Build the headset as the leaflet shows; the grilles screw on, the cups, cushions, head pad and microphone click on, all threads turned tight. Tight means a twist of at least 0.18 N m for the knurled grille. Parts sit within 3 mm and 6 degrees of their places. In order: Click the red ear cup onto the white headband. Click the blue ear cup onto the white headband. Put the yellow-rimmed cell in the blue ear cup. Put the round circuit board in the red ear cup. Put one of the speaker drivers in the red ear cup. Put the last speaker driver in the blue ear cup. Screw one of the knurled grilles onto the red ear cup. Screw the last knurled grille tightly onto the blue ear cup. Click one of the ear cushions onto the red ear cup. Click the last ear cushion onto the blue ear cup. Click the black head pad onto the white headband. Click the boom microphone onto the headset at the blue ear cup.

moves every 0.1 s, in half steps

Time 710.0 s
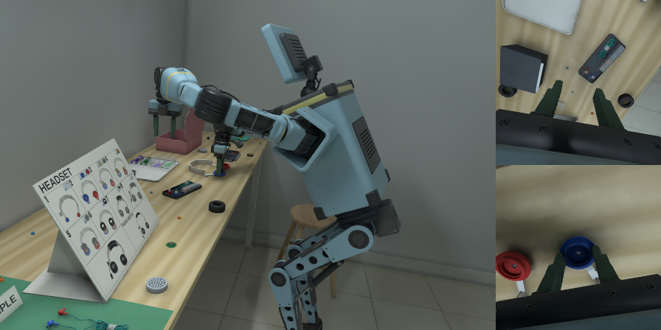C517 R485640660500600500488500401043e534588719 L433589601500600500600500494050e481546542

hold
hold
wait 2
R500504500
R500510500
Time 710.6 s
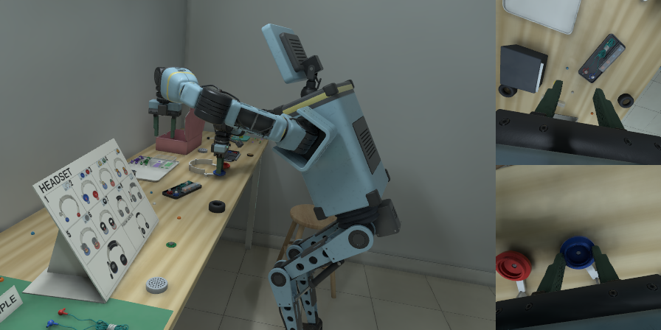C517 R485640660500600500488500401043e534587719 L433589601500600500600500494050e481546542

hold
hold
hold
R500500500500500500513
hold
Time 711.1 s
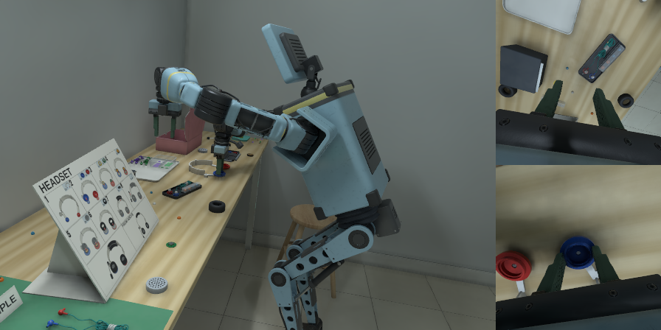C517 R485641660500600500488500401047e534588719 L433589601500600500600500494050e481546542

hold
hold
R500488500 L495510493500484500500
R500466500 L487528480498458499500
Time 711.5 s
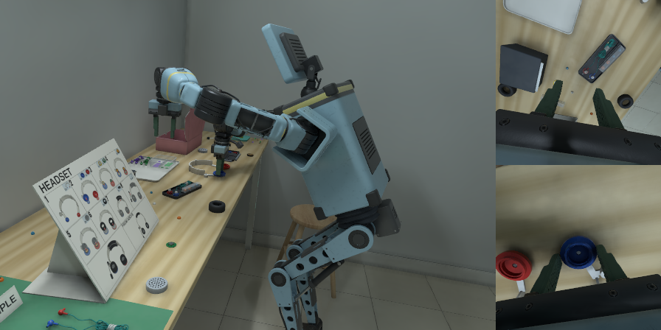C517 R485640660500600500488500401056e534588719 L433589601500600500600500499050e481547541

R503444508e497464510 L478548464498440499500
R509426522 L469566451500434500500
R518430549 L464578442499434502500
R527454576 L463584439499436502500
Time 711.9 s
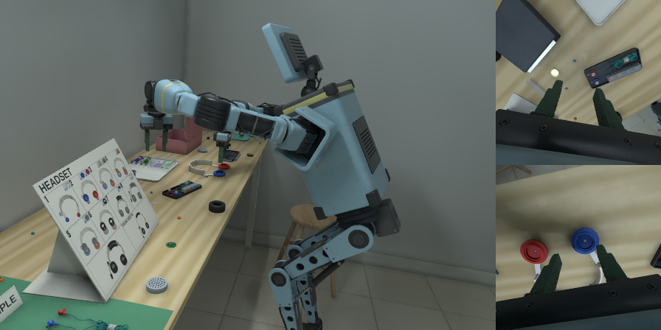C517 R487626665500600500488500401056e535580725 L427603591500600499590500545050e481552537

R534478593 L462580441499436502500
R538494599 L461578443500434500500e500528491
R538500599e558496576 L467568450500434500500e501520498
R535500600 L475552461499434502500
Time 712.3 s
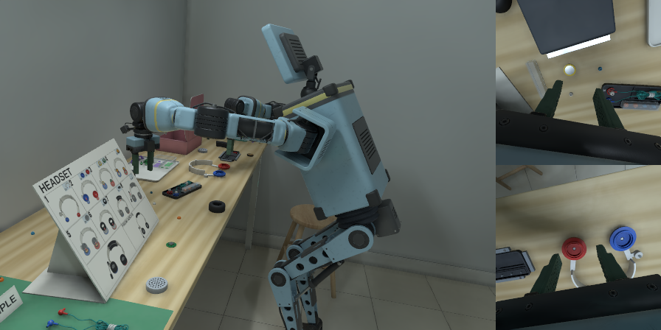C517 R495623686500600500488500401056e547580742 L419620579501600500558500582050e481558535

R535500600 L486532475501450503500
R538504599 L495516488499476502500
R538502599
R535500600 L499498502500500500500
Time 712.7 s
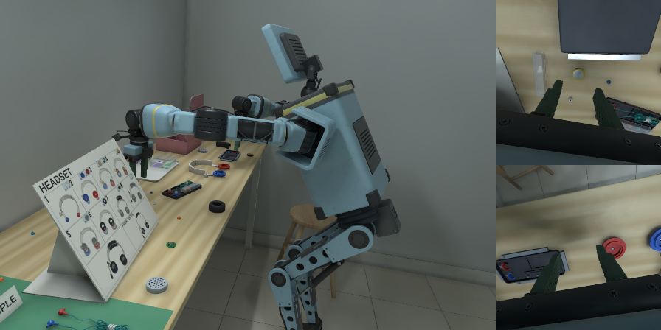C517 R503623708500600499488499401056e562580755 L416624575500600499537501593050e481560535

R535500600502500501500e575488546 L500500500
R536502598
R536502598
R535502600
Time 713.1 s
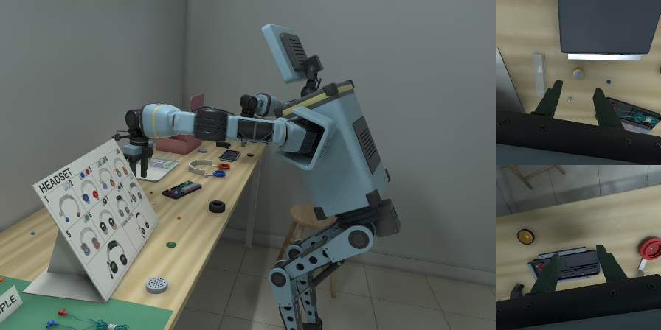C517 R511623729499600500488500401056e579578764 L416624575500600500537500593050e481560535

R536502598
R533500595
R531500582
R524500563
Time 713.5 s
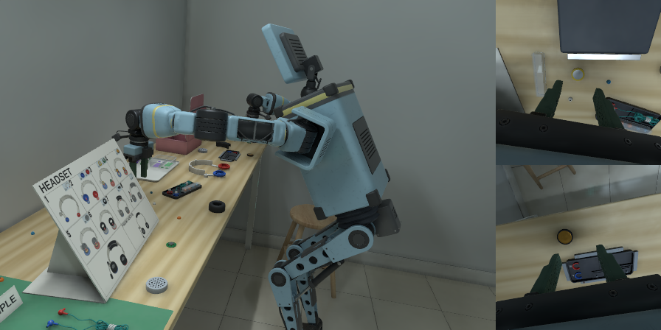C517 R518624749500600500488500401056e592578768 L416624575500600500537500593050e481560535

R513500540
R504500518e508492502
hold
hold
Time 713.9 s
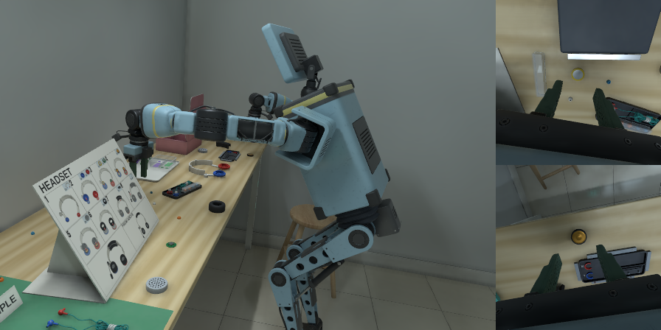C517 R520624755500600500488500401056e595577769 L416624575500600500537500593050e481560535

hold
hold
L500520500
L503542499
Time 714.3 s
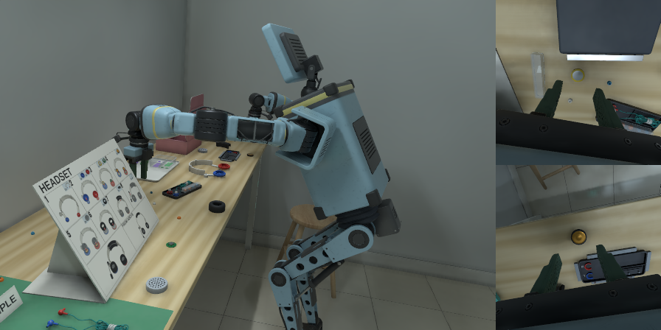C517 R520624754500600500488500401056e595577769 L417627575500600500537500593050e481560535

L504558497
L504562497
L501558498
L500546500
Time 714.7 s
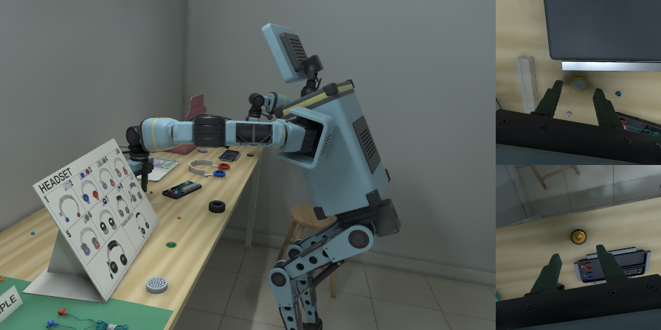C517 R520624754500600500488500401056e595577769 L417639575500600500537500593050e481566535

L500530500
L500518500
hold
hold
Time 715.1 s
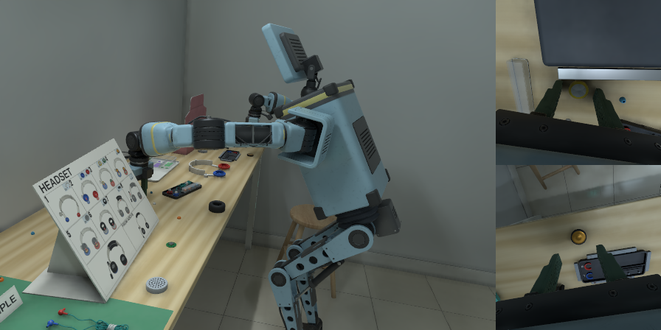C517 R520624754500600500488500401056e595577769 L417643575500600500537500593050e480567536

L502500501
hold
L500500500500500500476
hold
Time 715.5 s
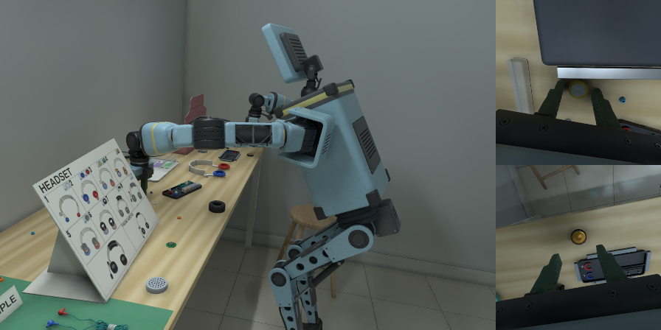C517 R520624754500600500488500401056e595577769 L417643575500600500537500593037e480567536

hold
hold
L500496500
L500476500
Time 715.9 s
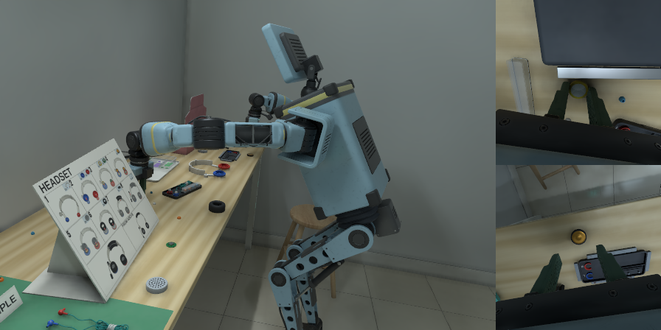C517 R520624754500600500488500401056e595577769 L417642575500600500537500593028e480567536

L503450504500502500500
L514428516500508500500e507466490
Re502496501 L529422532500516500500e509462491
L547440557500520500500
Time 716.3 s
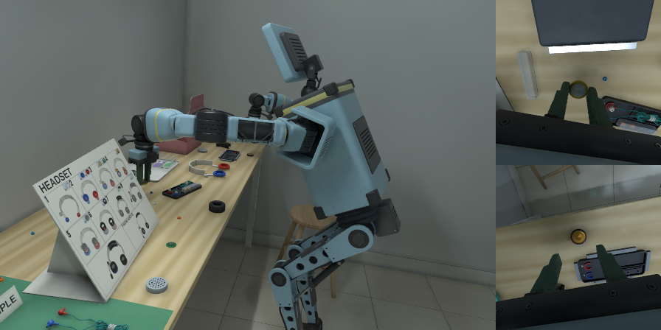C517 R520624754500600500488500401056e595576769 L422627580500600500545500589028e482561534

L564470572500522500500
L571484582500522500500
L574496584501520498500
L573498586501520498500e490484524
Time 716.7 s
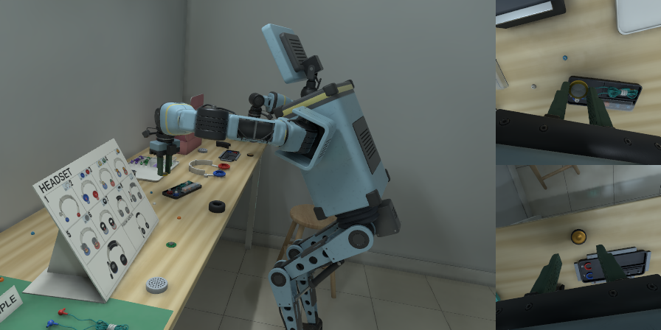C517 R520624754500600500488500401056e595576769 L437624598499600500558500581028e482559534

L574500584501520498500
L574498584501520498500
L573500583501520498500
L572498585500520500500
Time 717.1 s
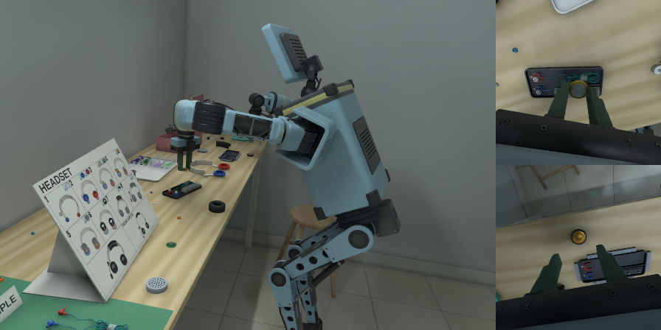C517 R520624754500600500488500401056e595576769 L453624616500600500570500571028e478556542

L573498583500520500500e482486558
L574498584500522500500e484482564
L574500584501522498500
L572500585501520498500
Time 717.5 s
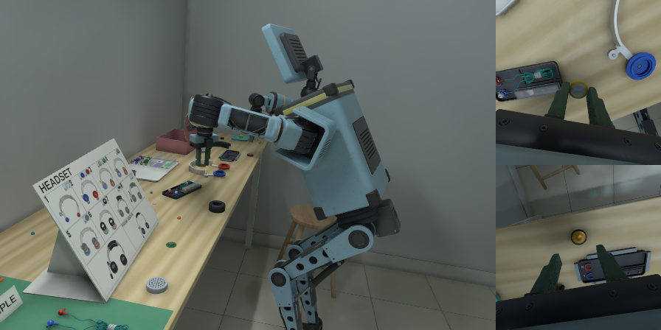C517 R520624754500600500488500401056e595576769 L469624634500600500581500559028e475553557

L573504583500520500500
L572514580500520500500
L565524575501520498500e497504583
L549530558501520498500
